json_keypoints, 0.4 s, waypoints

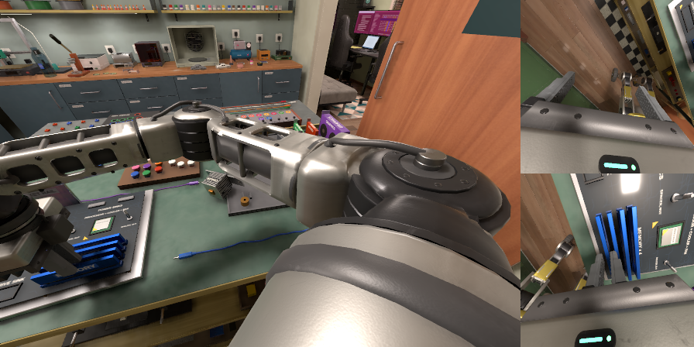R 474 0 79, 0 0 -100, 80 -60 0, 13. L 380 384 317, 0 0 -100, 0 -100 0, 110. Base. Head -55 40. Camera 89 -70 436, 44 -63 -64, -82 -57 0
{"right": {"points": [473.7, -0.5, 199.1, 460.8, 9.3, 79.0, 487.0, -10.2, 79.1]}, "left": {"points": [380.2, 384.6, 437.1, 380.3, 319.4, 317.2, 380.2, 449.4, 317.1]}, "base": [0.0, 0.0, 0.000], "head": [-0.958, 0.697]}

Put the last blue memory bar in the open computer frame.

{"right": {"points": [474.0, -1.1, 206.9, 461.1, 8.8, 86.9, 487.2, -10.8, 86.9]}, "left": {"points": [380.4, 384.6, 437.0, 380.6, 319.5, 317.0, 380.4, 449.5, 316.9]}}
